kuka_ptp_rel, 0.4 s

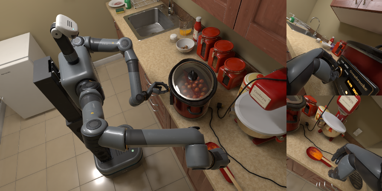R joints 86 115 -97 79 122 -52 -25, 465 -690 1113, -3 -2 -100, 100 -3 -3, 29, tips 16 24 124, 26 69 124, 6 69 124, -13 40 66. L joints 92 -1 -102 86 -161 110 17, 510 -147 993, 87 -39 -28, -45 -88 -17, 11, tips 17 -34 122, 25 -61 124, 6 -63 123, -13 -40 65. Torso joints 701. Camera 201 -859 1904, 13 62 -77, 93 -36 -13

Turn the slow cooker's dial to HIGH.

R: PTP_REL {A1 -0.01, A2 -0.01, A3 -0.02, A4 -0.07, A5 0.08, A6 0.00, A7 -0.08}
L: PTP_REL {A1 0.00, A2 0.19, A3 0.10, A4 0.15, A5 0.06, A6 -0.17, A7 0.05}
L: GRIP(15.7)
L: SET_thumb({thumb_x -1.1, thumb_y 13.3, thumb_z 4.3})
L: SET_index({index_x 0.0, index_y -6.8, index_z 3.1})
L: SET_middle({middle_x 0.0, middle_y -0.3, middle_z 3.2})
L: SET_ring({ring_x 0.0, ring_y 0.0, ring_z 3.1})
